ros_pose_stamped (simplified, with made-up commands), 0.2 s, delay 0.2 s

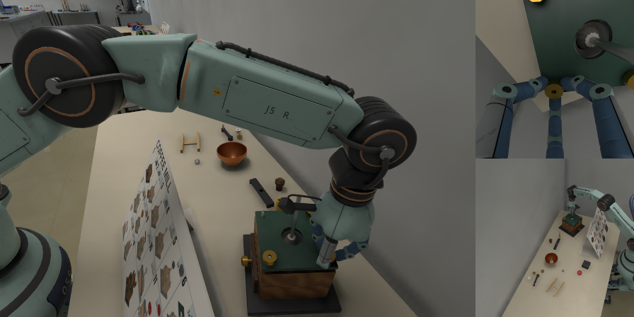R 567 -274 903, 0 0 -100, 85 53 0, 19, tips 0 -19 147, 15 9 146, -14 9 146. Base. Camera 316 -457 1303, 30 76 -57, 93 -37 -1
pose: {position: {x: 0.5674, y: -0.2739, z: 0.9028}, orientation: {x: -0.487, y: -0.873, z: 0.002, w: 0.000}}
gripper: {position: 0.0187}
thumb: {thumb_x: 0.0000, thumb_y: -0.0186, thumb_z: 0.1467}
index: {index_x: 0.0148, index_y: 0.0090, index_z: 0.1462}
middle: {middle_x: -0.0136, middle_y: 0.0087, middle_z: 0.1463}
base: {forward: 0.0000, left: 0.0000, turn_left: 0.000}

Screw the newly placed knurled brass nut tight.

pose: {position: {x: 0.5669, y: -0.2743, z: 0.9032}, orientation: {x: -0.818, y: -0.575, z: -0.001, w: 0.001}}
gripper: {position: 0.0037}
thumb: {thumb_x: 0.0000, thumb_y: -0.0072, thumb_z: 0.1417}
index: {index_x: 0.0020, index_y: 0.0014, index_z: 0.1397}
middle: {middle_x: -0.0015, middle_y: -0.0003, middle_z: 0.1393}
base: {forward: -0.0002, left: 0.0000, turn_left: 0.000}
